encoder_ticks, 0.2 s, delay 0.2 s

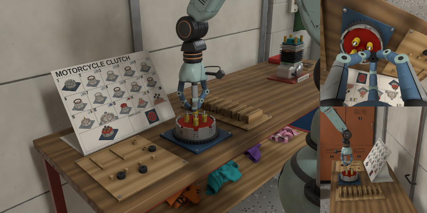R joints -5 19 119 -1 37 -74, 408 36 973, 0 0 -100, 19 98 0, 18, tips 0 -16 146, 13 8 146, -17 8 146. Torso joints 306. Base. Camera -214 694 1334, 72 -59 -37, -65 -75 -6
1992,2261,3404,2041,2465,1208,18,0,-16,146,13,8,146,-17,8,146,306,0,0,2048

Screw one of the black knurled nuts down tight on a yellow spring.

2006,2276,3406,2036,2446,1138,3,0,-6,141,1,2,139,-2,-1,139,306,0,0,2048
